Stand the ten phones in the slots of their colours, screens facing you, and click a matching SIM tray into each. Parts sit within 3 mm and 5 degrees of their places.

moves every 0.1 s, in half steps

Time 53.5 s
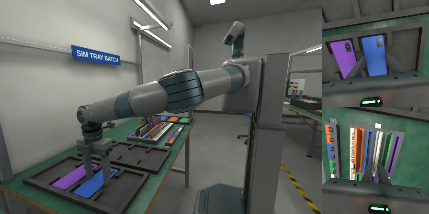C510 R476584495500600500407500536019e532520560 L438597374500600500593500464074e515508342

R502494501 L504492502500500500490
R502476501 L504470502500500500490
R503452497500496504511 L506444507501498498500
R506430476500482515500 L521422538501490487500
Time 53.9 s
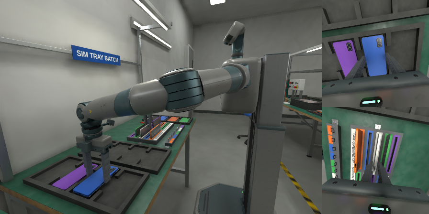C510 R476580495499600500406499535030e532518560 L438593374501600500594500465074e515507342

R508420453500464530500 L540414577501480474500e459476539
R508420432499450541500 L561422619501470459500e439482563
R510424419499442548500 L572434643500464450500e424488582
R512426413498440549500 L579444657501460444500e425500591
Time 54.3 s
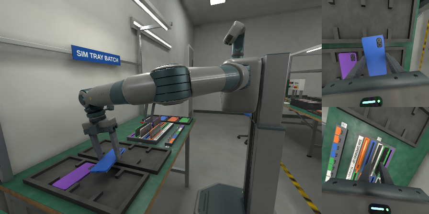C510 R477569486481598498403482514030e532512562 L446583389517598502596484477074e509504348

R513426412497438551500e499480502 L582448661502458442500e426504594
R514424410497438551500 L583446663502458442500e435508594
R515426412498440549500 L584446666502458442500e439514593
R514436423498448543500 L583444668502458440500e448516588
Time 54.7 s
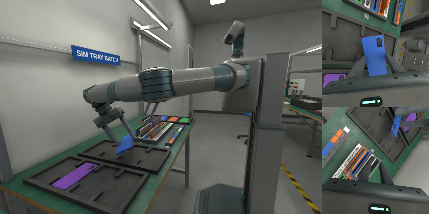C510 R478556470455588485415452479030e531508562 L460574417549587511587451501074e499504362

R514450438498458534500 L581444669502458440500e453522586
R510468463497474521500 L578446666502458442500e462526577
R506480481498486510500 L573446661503460444500e467526571
L564452638501466452500
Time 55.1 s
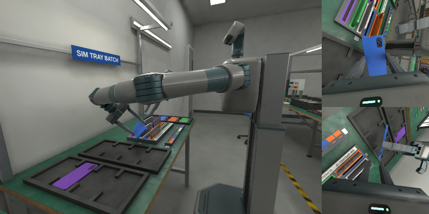C510 R480552464448582477425443467030e531506562 L471566443569568525566427518074e493507373

R503496499 L550460610502472461500
L531474568502482475500
L519486537
hold
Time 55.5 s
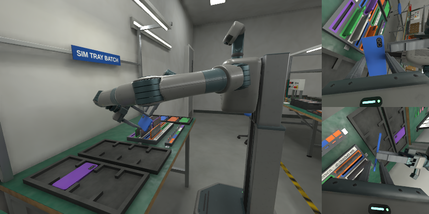C510 R480551464448582476425443467030e531506562 L476563454575558533553418523074e491510378

hold
hold
hold
R489520495
R476538489
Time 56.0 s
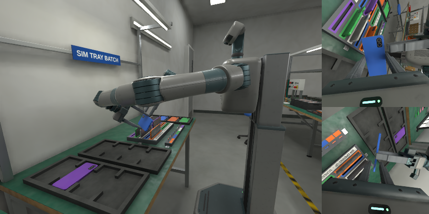C510 R479552464448582476425443467030e531507562 L477562454575557533553418523074e491510378

R474544489
R480532491
R491518496
R498506499499500502470
